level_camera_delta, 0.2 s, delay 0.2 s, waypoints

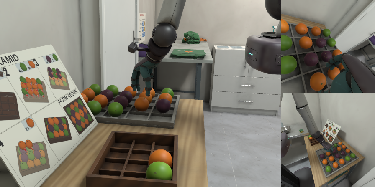R 8 275 1040, 0 100 0, -50 0 87, 65, tips 15 7 124, 24 87 125, 7 87 125, -10 40 66, -21 39 59. Base. Camera 1205, 0 27 96, 100 -1 0

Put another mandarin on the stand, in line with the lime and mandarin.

R500529499500500500501t500499500i500500500m500500500r500500500l500500499 B500501500
